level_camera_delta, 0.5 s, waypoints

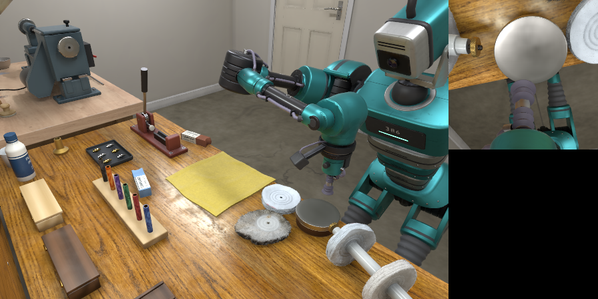R 216 414 533, 0 100 0, -64 0 76, 40. Camera 508, -1 50 87, 100 2 0

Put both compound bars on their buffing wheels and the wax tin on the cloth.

R488557505500500500460
